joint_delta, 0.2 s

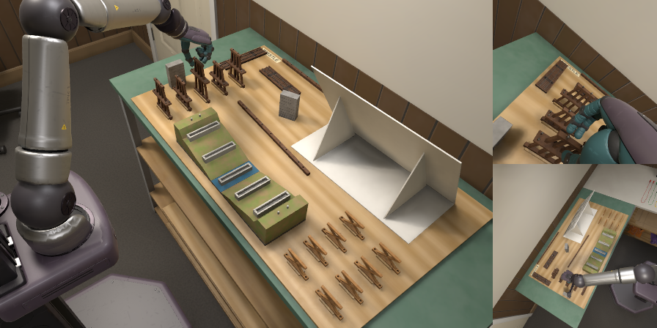R joints -44 38 -12 75 -21 39 49, 608 337 148, -1 0 -100, 100 1 -1, 23, tips 15 28 124, 24 66 125, 6 66 125, -10 40 66, -21 39 60. Torso joints 600. Base. Camera 115 -631 861, 38 55 -74, 82 -58 0

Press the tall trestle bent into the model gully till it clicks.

R500500500500500500500493t500506500i498497500m498495499r500500500l500500500 B500500500
